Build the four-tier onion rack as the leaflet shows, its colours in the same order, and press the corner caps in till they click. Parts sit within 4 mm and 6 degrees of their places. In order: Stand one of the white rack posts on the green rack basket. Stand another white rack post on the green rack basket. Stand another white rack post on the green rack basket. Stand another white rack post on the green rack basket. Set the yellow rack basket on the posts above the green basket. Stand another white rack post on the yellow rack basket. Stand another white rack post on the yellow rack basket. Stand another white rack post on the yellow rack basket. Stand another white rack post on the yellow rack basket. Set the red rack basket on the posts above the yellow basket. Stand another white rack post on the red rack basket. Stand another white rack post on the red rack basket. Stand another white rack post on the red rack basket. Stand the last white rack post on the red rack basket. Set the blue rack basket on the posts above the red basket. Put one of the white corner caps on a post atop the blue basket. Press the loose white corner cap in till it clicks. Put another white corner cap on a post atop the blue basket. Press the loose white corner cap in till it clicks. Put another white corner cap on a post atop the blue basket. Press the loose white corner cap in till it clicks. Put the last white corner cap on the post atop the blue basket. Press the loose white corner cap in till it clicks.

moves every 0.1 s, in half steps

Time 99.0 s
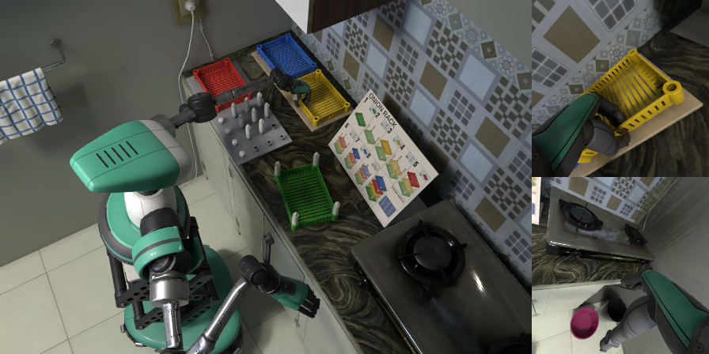C557 R515821363500600500598500479096t515488623i521606624m504606625r487607622l472604602e440818316 L534887598500600500412500452007t515469624i524447626m506447626r490460566l479461559e438832548

Lt502483495i498506497m499505496r500500497l500500497
Lt503475491i497511495m499511494l501500497
Lt502478491i498511495m499511494r500500497
Lr500500497l501499498
Li498511495r500500497l501499498
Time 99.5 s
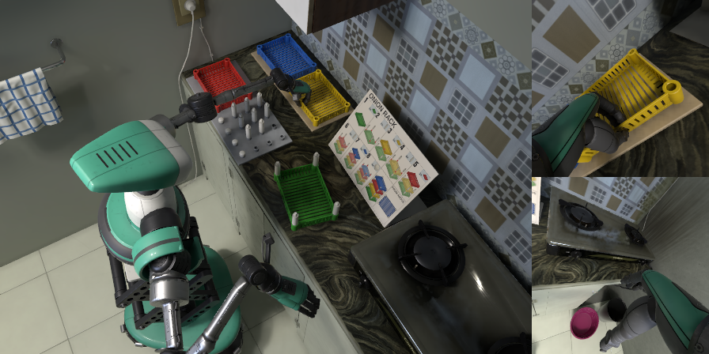C557 R515821363500600500598500479096t515488623i521606624m504606625r487607622l472604602e440818316 L534887598500600500412500452000t516462623i524448625m507448624r490460562l479460556e438833548

Ll500500498
Lr500500497l500500498
hold
L499498502501498498500t503474488i496514494m498514493r500499498l500499498
L497494500505498489500t506459474i494522488m497521486
L496492499512500476500t508453465i494527484m497525482r499499499l500499498
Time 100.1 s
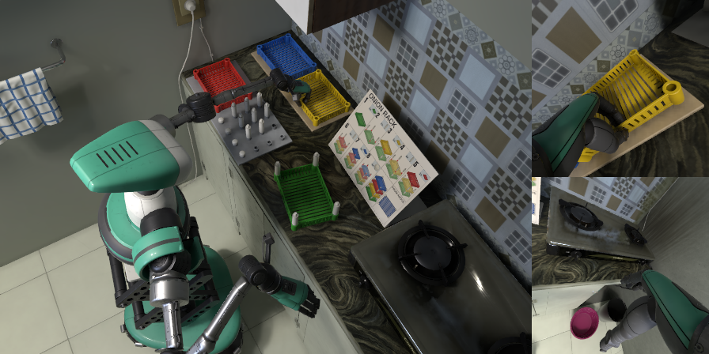C557 R515821363500600500598500479096t515488623i521606624m504606625r487607622l472604602e440818316 L534886599501600501413502451000t515462623i522449625m507449624r491459558l479460553e435834550

L493490500516500470500t509451464i494528483m496526481r499499498e422526541
L492484497516500470500m497527481l500499499
L495460497512500476500r500499499
L498434496507502483500t508453465m497528479r500498499
L500412497506500487500
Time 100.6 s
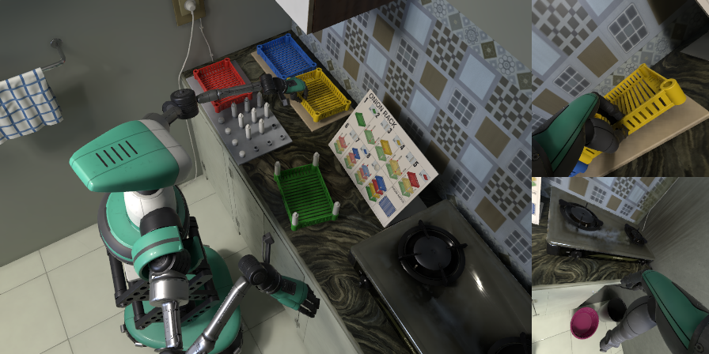C557 R515821363500600500598500479096t515488623i521606624m504606625r487607622l472604602e440817316 L534878598525596514416529454000t516460622i524448625m506448626r490458556l478458551e420837557

L498408499504500491500
L498424499502500494500t508454466m497529478
L497448500502500497500
L500474500
hold
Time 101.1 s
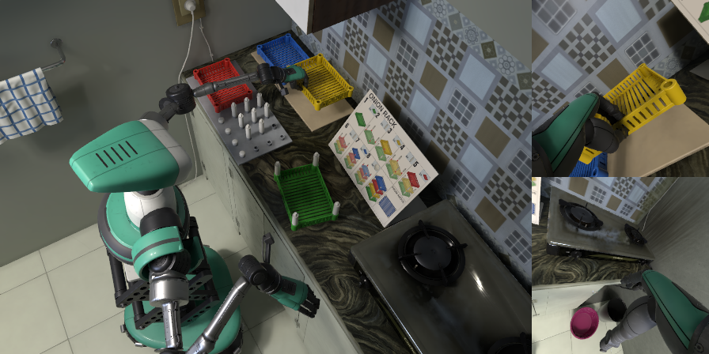C557 R515821363500600500598500479096t515488623i521606624m504606625r487607622l472604602e440817316 L534862598529594517418534454000t516460622i524448625m506448625r490457556l478458551e417833559

L500498500500500497500
L498498499
hold
L498496496
L487490484501502498500
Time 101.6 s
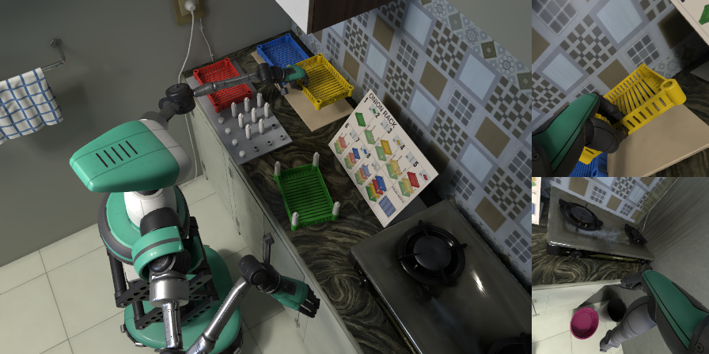C557 R515821363500600500598500479096t515488623i521606624m504606625r487607622l472604602e440817316 L534861598530594516418534454000t516460622i524448625m506448625r490457556l478458551e417834560

L474480464501504498500t508454467i491530481
L457468443501504498500
L445462425500506500500e435478523
L436462414500506500500
L435468408500506500500
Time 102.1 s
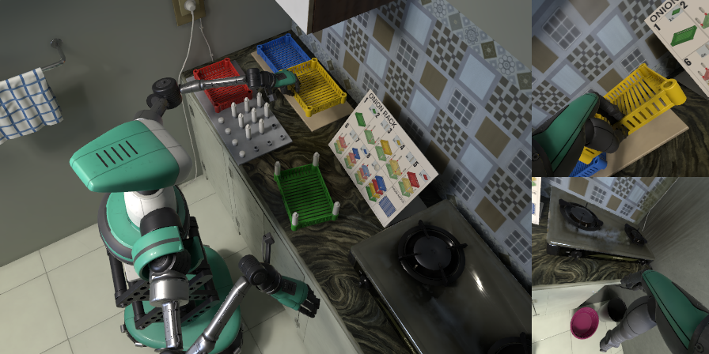C557 R515821363500600500598500479096t515488623i521606624m504606625r487607622l472604602e440817316 L523854582531594516416535458000t516460622i524448625m506448625r490457556l478458551e403830564

L433478407500506500500
L435486405500508500500
L435496405500508500500
L438500400500506500500t507455467m497529477
L452502395500506500500
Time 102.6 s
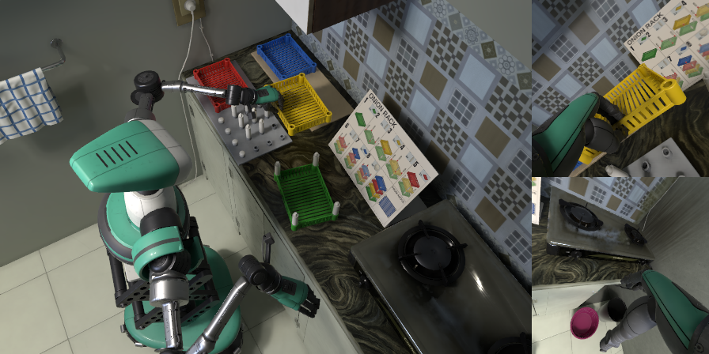C557 R515821363500600500598500479096t515488623i521606624m504606625r487607622l472604602e440817316 L506851557533593515414536463000t516460622i524448625m506448625r490457556l478458551e388824566

L468502389500508500500
L487502386500508500500
L503502385500506500500e562542492
L514502385500506500500e582550484
L519500386501506498500e592552477
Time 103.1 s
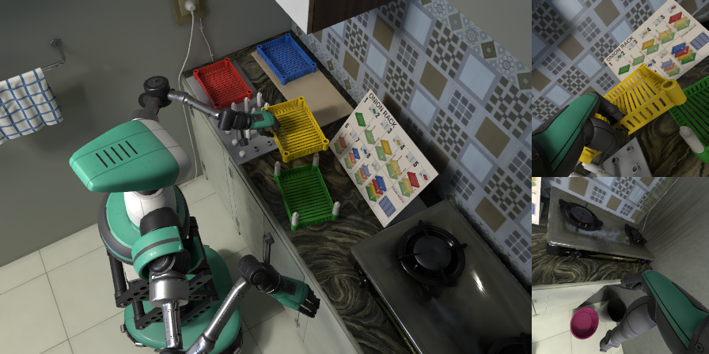C557 R515821363500600500598500479096t515488623i521606624m504606625r487607622l472604602e440817316 L504852527533593513412536468000t516460622i524448625m506448625r490457556l478458551e399831564

L520502385501508498500
L519500386500508500500
L519500386500506500500
L519502386501506498500
L518502388500506497500t507455468m496530476e587522439
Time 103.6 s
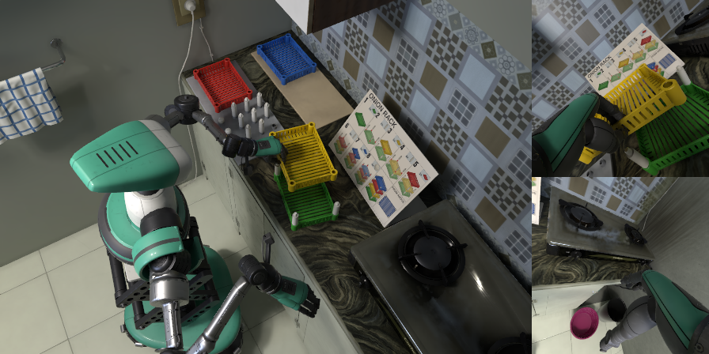C557 R515821363500600500598500479096t515488623i521606624m504606625r487607622l472604602e440817316 L510853497534593512410536474000t516460622i524448625m506448625r490457556l478458551e425843552

L515504398500506497500
L511512429
L506522460500502500500
L503516485500502500500
hold
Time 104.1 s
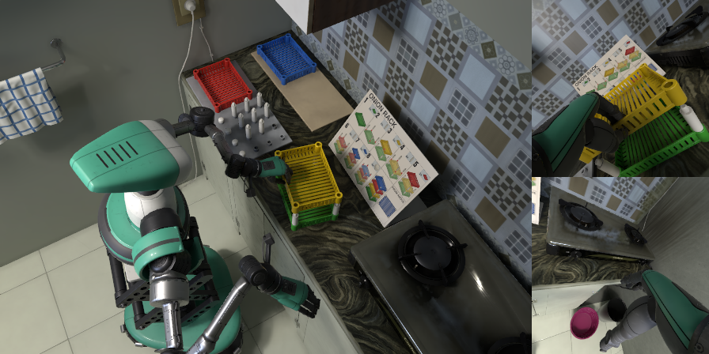C557 R515821363500600500598500479096t515488623i521606624m504606625r487607622l472604602e440817316 L513856481535593511410536477000t516460622i524448625m507448625r490457556l478458551e436847543

hold
hold
L498500499
L498504499
L498506499501498498500
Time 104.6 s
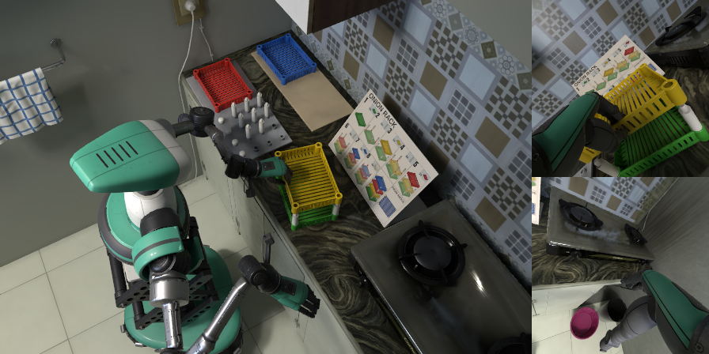C557 R515821363500600500598500479096t515488623i521606624m504606625r487607622l472604602e440817316 L513857481535593510410536477000t516460622i524448625m507448625r490457556l478458551e436847543

L499508502
L499510502500498500500
L500510500500498500500t507455469m496530475
L500508500
L498508499
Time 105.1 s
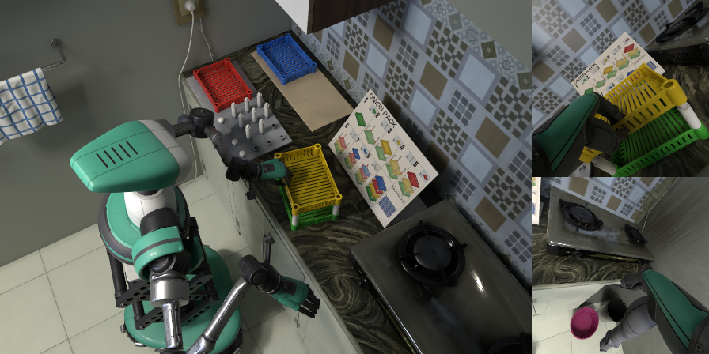C557 R515821363500600500598500479096t515488623i521606624m504606625r487607622l472604602e440817316 L513860481535593511410536476000t516460622i524448625m506448625r490457556l478458551e435848542

L500510500
L500510500
L499510502
L497510500
L498510499
